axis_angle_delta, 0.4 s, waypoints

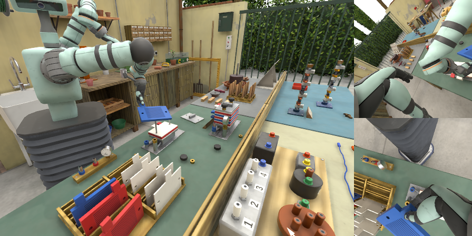R 329 -243 236, -13 -92 -36, -5 37 -93, 6, tips 11 31 105, 17 49 107, 3 50 107. L 283 -47 452, -1 2 -100, -100 -3 1, 81, tips 13 10 103, 18 -89 104, 3 -90 105. Base. Camera 106 -1010 537, 43 79 -44, 87 -49 -3

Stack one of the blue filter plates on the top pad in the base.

right position: 2.4 0.6 -2.9; rotation: -0.56 -0.32 0.76 30.0; gripper: 0.0; thumb: 0.3 2.5 -1.1; index: 0.0 -1.5 -0.5; middle: 0.1 -1.0 -0.4
base: 0.0 0.0 0.0
